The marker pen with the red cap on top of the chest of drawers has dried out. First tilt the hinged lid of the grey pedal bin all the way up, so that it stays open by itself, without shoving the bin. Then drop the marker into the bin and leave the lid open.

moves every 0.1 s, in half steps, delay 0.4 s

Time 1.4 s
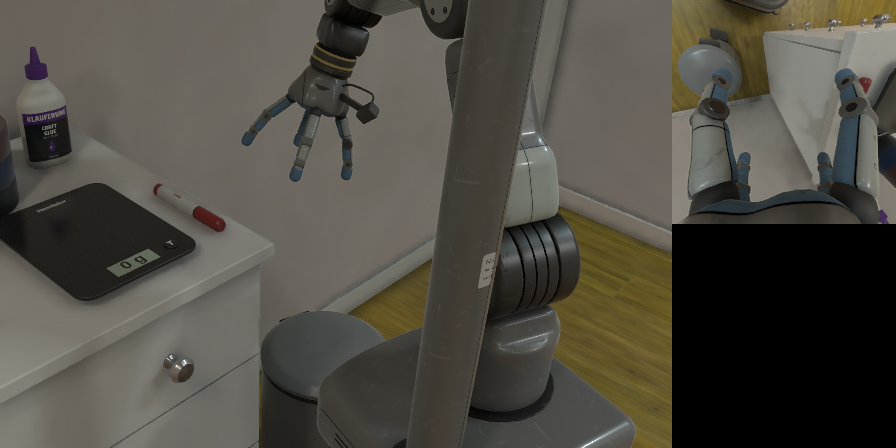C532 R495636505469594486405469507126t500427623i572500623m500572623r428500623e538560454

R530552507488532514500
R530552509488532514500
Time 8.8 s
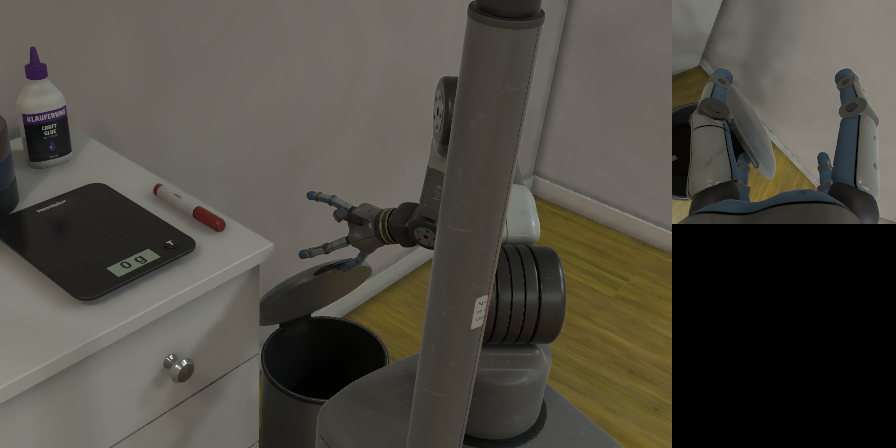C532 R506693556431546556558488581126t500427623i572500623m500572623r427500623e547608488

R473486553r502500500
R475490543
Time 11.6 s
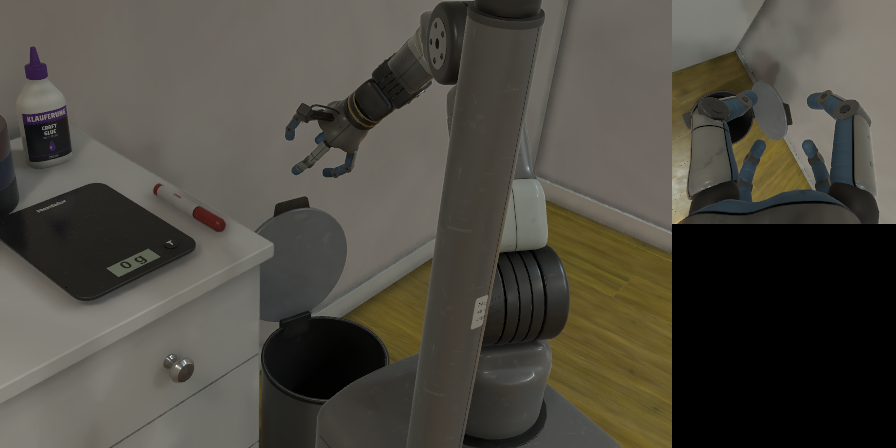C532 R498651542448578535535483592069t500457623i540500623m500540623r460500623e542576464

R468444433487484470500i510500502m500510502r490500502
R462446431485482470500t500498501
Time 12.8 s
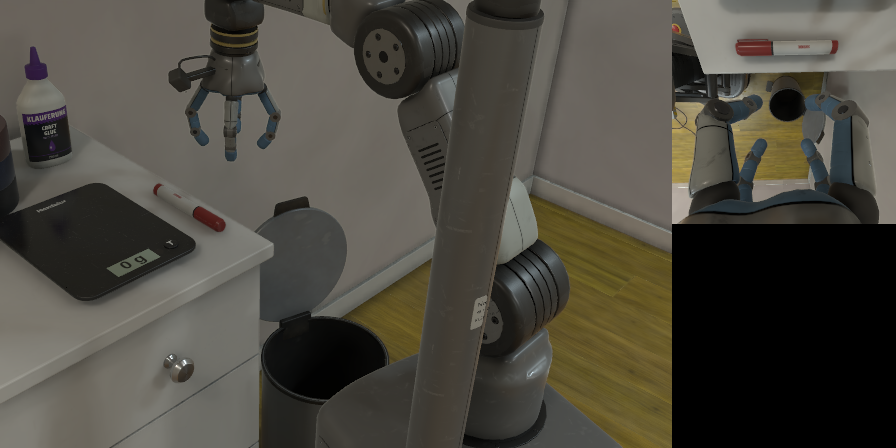C532 R471626496499600501497499600064t500461623i538500623m500538623r462500623e523574450

R492512490
hold
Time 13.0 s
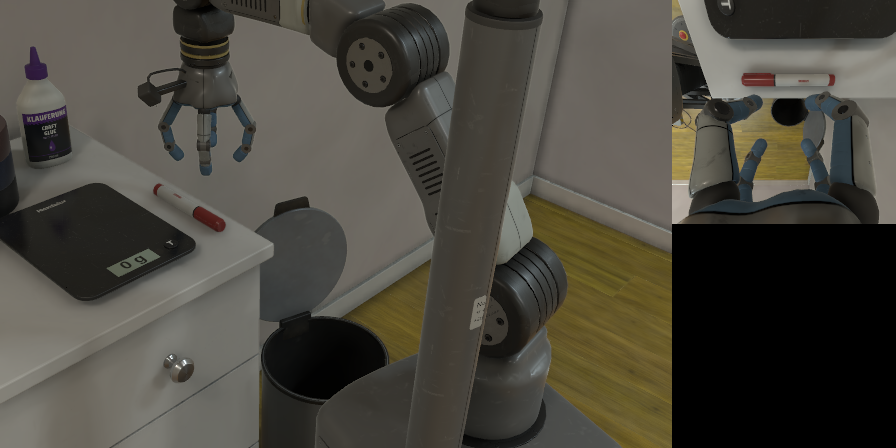C532 R464628489500600501496499600064t500461623i538500623m500538623r462500623e519576449

hold
hold
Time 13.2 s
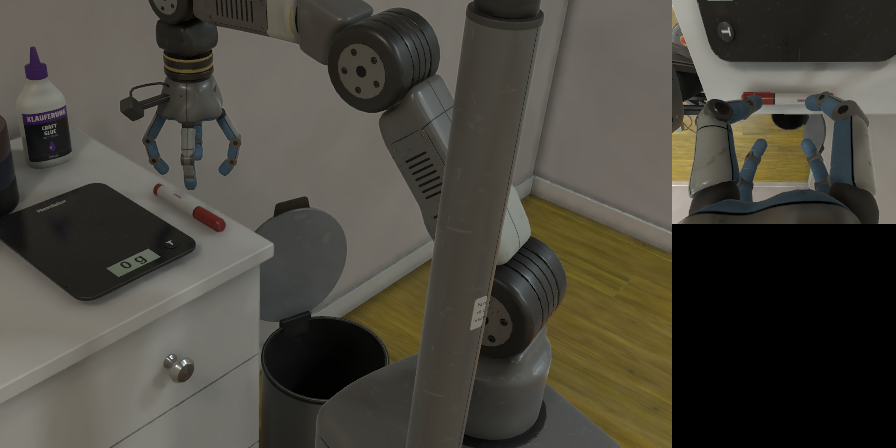C532 R460631486501600500496500600064t500461623i538500623m500538623r462500623e517577448

hold
hold
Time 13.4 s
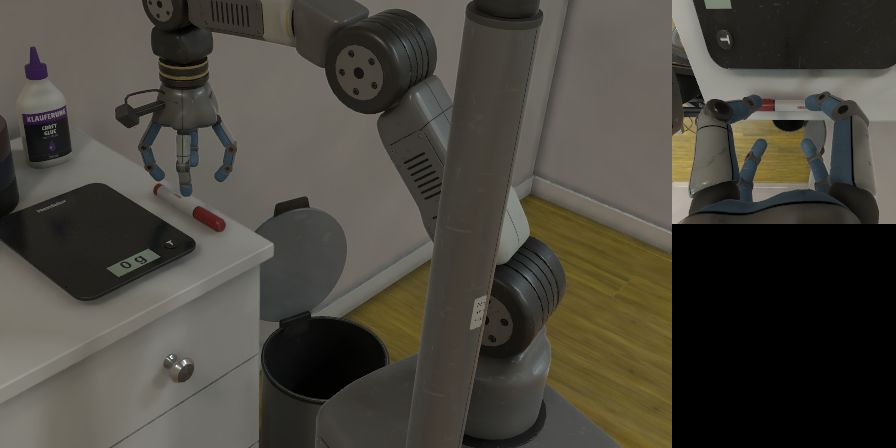C532 R460632485500600500496500600064t500461623i538500623m500538623r462500623e516577447

R504496500
hold
R504498500
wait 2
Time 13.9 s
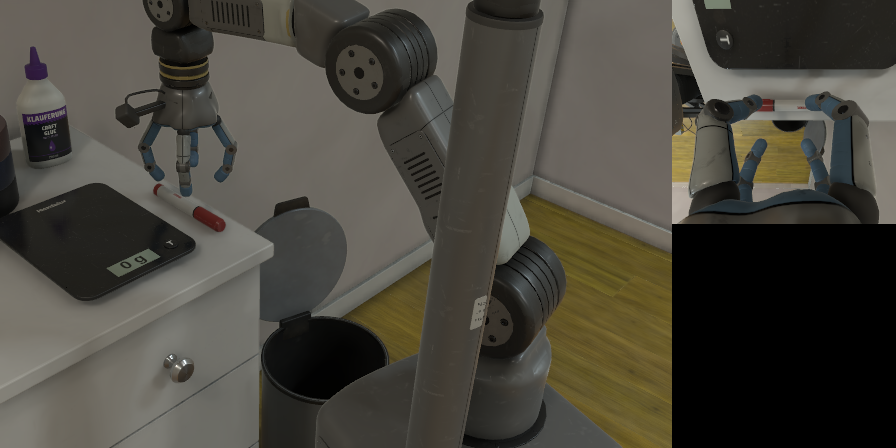C532 R460632485500600500496500600064t500461623i538500623m500538623r462500623e516577447

R502506500t500505500i495500500m500495500r505500500
R500518500
R500528500t500505500i495500500m500495500r505500500
R502534500t500506500i495500500m500495500r505500500
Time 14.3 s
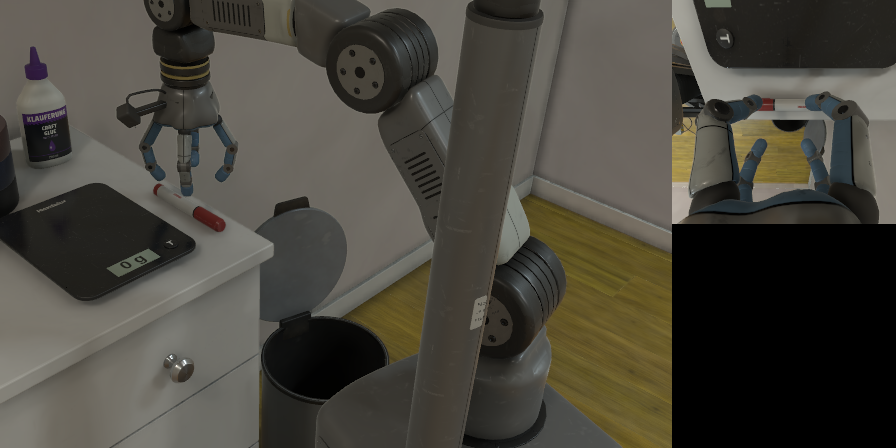C532 R460632485500600500496500600064t500461623i538500623m500538623r462500623e516577447

R502532500t500506500i494500500m500494500r505500500
R502528500t500506500r505500500
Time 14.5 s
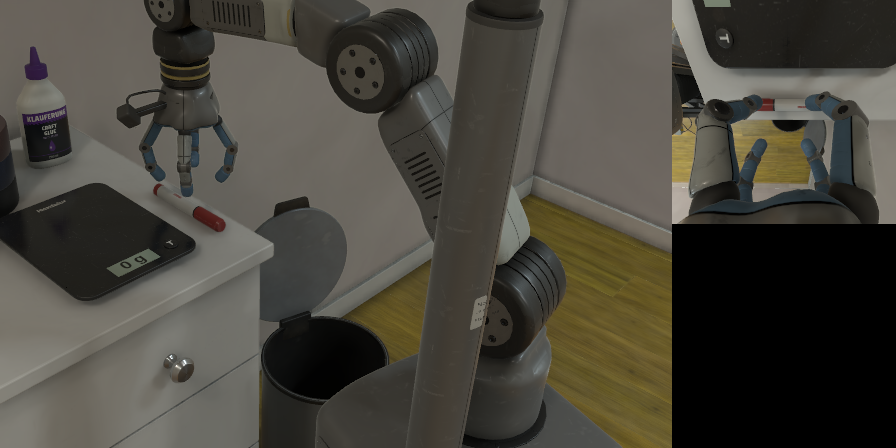C532 R460633485500600500496500600063t500462623i538500623m500538623r462500623e516577447

R502522498t500506500i494500500m500494500r505500500
R504514498t500506500i494500500m500494500r505500500
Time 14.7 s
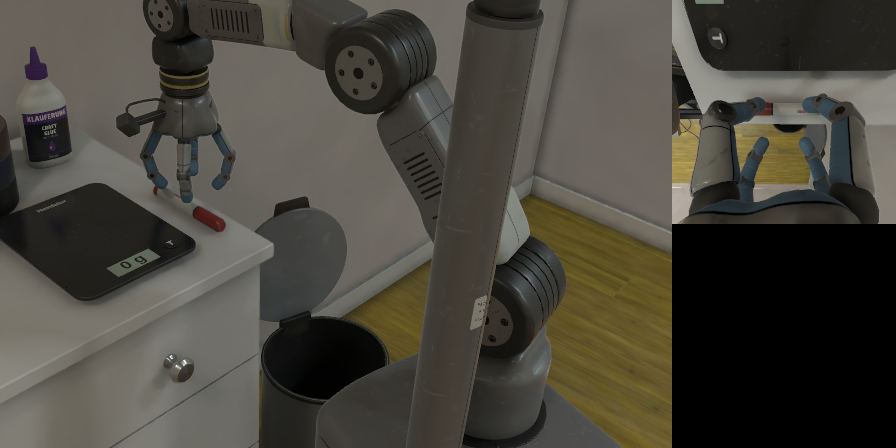C532 R459636485500600500496500600056t500465623i534500623m500534623r466500623e516578448

Rt500506500i494500500m500494500r505500500
Rt500506500i494500500m500494500r505500500
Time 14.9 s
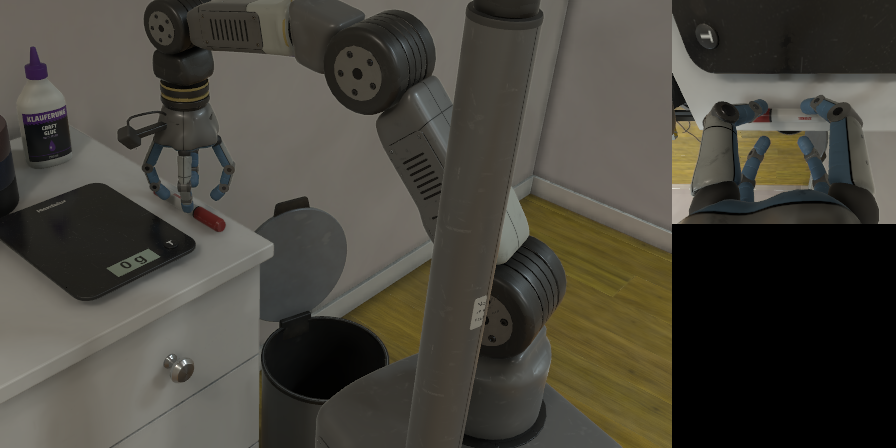C532 R459640486500600500496500600049t500469623i532500623m500532623r468500623e516578448

R502498500t500506500i494500500m500494500r505500500
Rt500506500i494500500m500494500r505500500
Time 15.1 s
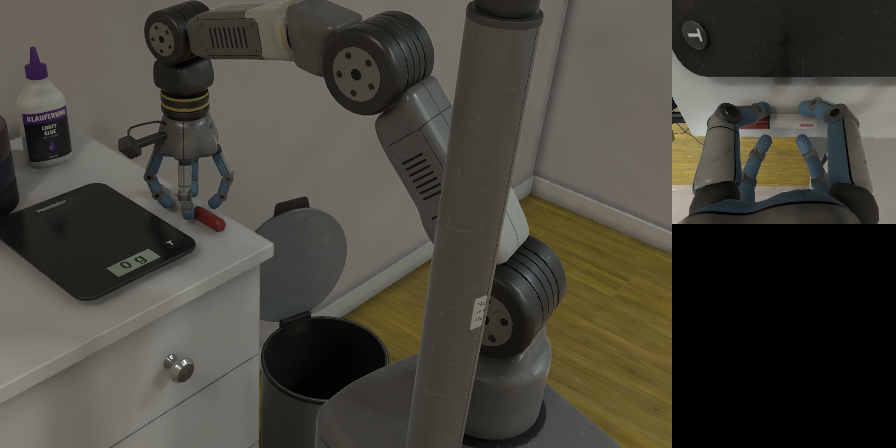C532 R459643485500600500496500600043t500472623i529500623m500529623r471500623e515578448

Rt500506500i494500500m500494500r505500500
Rt500502500i494500500m500494500r505500500
